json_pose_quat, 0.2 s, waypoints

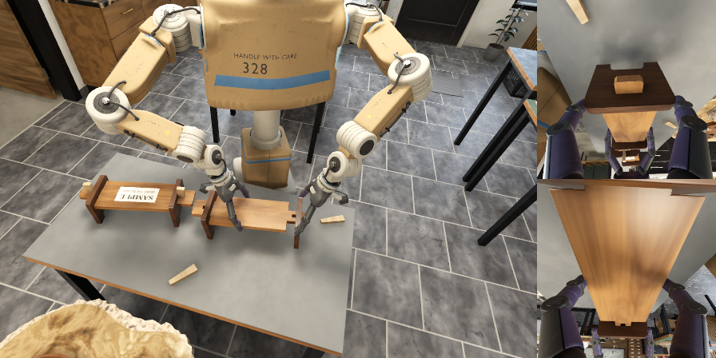R 343 -132 93, 14 39 -91, -95 32 0, 104, tips 0 -63 146, 0 57 147. L 397 35 125, -10 -35 -93, 95 -32 2, 121, tips 0 75 146, 0 -63 147. Base. Camera 922 -198 872, -66 16 -73, 18 98 5
{"right": {"position": [0.343, -0.132, 0.093], "rotation": [0.173, -0.571, 0.793, 0.122], "gripper": 0.104, "thumb": [0.000, -0.063, 0.146], "index": [0.000, 0.057, 0.147]}, "left": {"position": [0.397, 0.035, 0.125], "rotation": [0.116, 0.799, 0.572, -0.146], "gripper": 0.121, "thumb": [0.000, 0.075, 0.146], "index": [0.000, -0.063, 0.147]}, "base": [0.000, 0.000, 0.000]}

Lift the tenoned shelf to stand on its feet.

{"right": {"position": [0.343, -0.129, 0.089], "rotation": [0.163, -0.572, 0.796, 0.115], "gripper": 0.089, "thumb": [0.000, -0.042, 0.148], "index": [0.000, 0.026, 0.146]}, "left": {"position": [0.393, 0.026, 0.116], "rotation": [0.129, 0.797, 0.569, -0.158], "gripper": 0.105, "thumb": [0.000, 0.058, 0.151], "index": [0.000, -0.028, 0.148]}}
